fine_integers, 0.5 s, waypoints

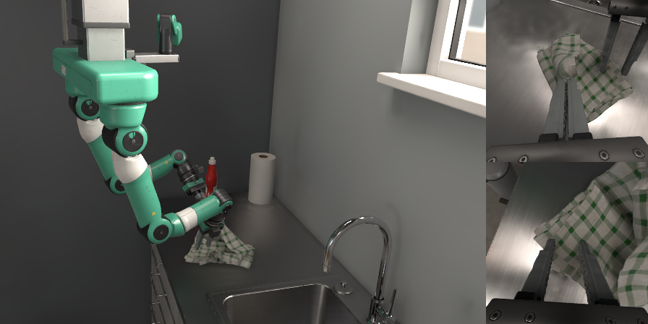R 319 -59 61, -1 47 -89, 100 5 2, 34. L 392 27 131, 25 -67 -70, -94 -33 -2, 2. Base. Camera -408 -1464 927, 50 80 -33, 86 -51 6
31878,-5867,6067,-19032,-20016,-4875,3412,39150,2741,13134,20788,-14895,8941,207,0,0,0

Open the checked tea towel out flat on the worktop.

31792,-3907,2409,-18171,-20895,-4128,3412,39140,2741,13136,20781,-14883,8939,0,-1,-1,0
